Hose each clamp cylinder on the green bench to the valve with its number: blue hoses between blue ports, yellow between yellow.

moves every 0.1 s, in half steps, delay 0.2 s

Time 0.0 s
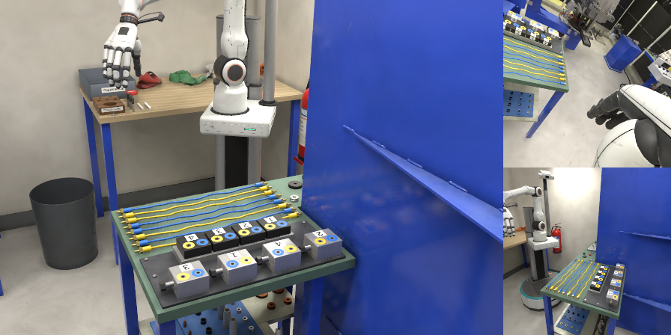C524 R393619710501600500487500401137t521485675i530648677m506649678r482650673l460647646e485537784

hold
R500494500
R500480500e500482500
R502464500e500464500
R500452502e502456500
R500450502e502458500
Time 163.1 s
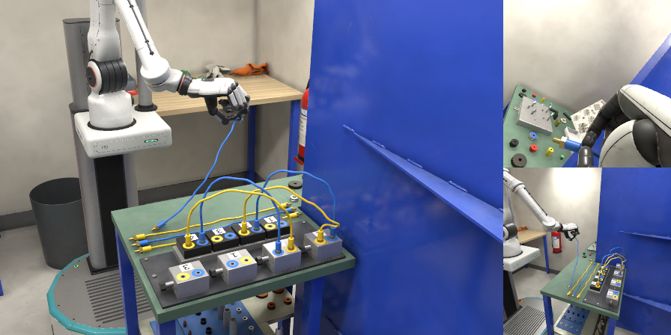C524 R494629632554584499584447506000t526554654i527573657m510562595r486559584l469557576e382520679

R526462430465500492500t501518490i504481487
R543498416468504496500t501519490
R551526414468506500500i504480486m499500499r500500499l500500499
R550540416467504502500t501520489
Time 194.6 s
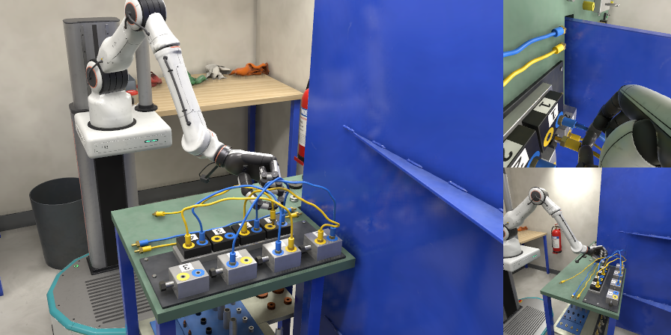C524 R519669557538547420590500543000t527556655i527575658m510565587r486562577l468560571e424550635

hold
Rm500500501
hold
Rr500499500l501499501
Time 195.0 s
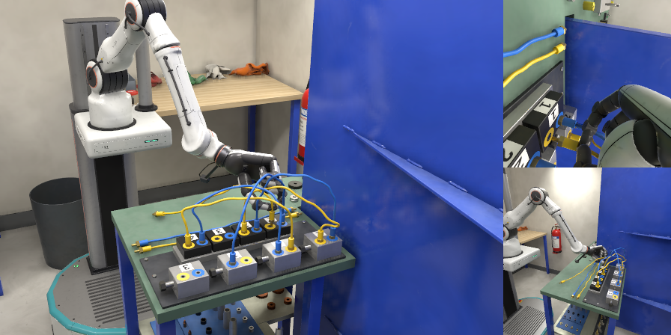C524 R519669557537547420590500543000t529555655i531574658m510565588r486562579l469560571e424550635

R496498503
R495502504
R495506504
R496510503
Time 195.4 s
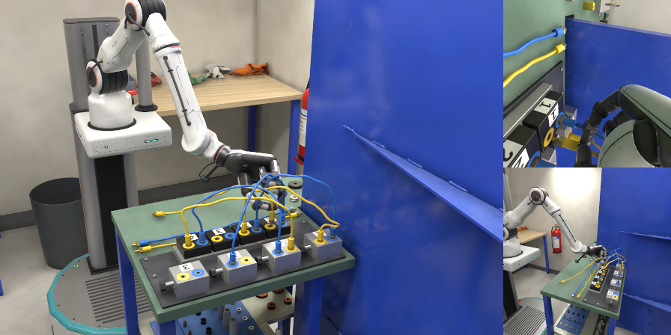C524 R519669557538547420590500543000t529555655i531574658m510565589r486561579l469559572e424550635

R496510500
R496512500t498514493i499486491
R496516500t498516491i499483489
R496516500t500518490i502481487
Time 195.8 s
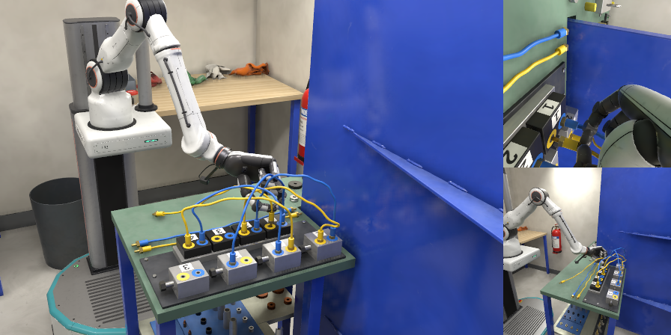C524 R519670557538547420590500543000t529555655i531574658m510565589r486561579l469559572e425551634

Rt502521488i505479485
Rt502523486i505476483
Rt503525485i506474481
hold
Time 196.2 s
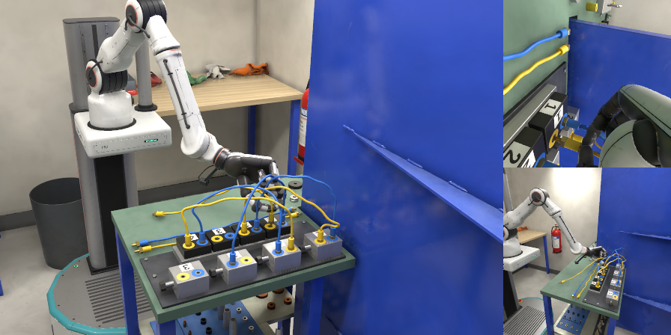C524 R519671557538547420590500543000t526556655i526575658m510565589r486561579l469559572e425551634

hold
R497498501
R496484503
R497482501
Rt502523487i505477484
